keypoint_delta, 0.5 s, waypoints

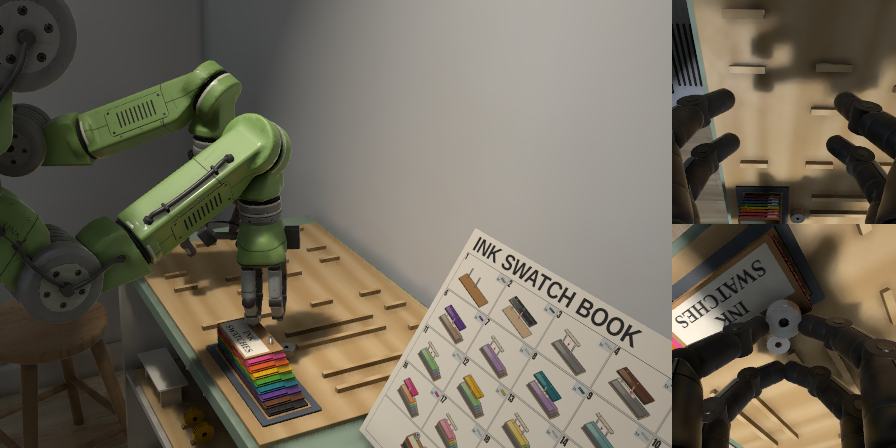R -71 553 997, 8 100 0, 3 -1 100, 17, tips 18 -16 146, 18 17 146, -18 6 142, -18 -6 143. L -179 525 1181, 0 100 0, 88 0 48, 69, tips 18 42 147, 18 -42 147, -18 -42 147, -18 42 147. Base. Camera 1368, 2 38 93, 100 -5 0

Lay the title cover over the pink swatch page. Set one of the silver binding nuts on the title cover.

R492501492469500510509500453t500514494i499481492m500493496r500508496 L500500500504500502496500498t500500500m500499500r500500500 B500500500
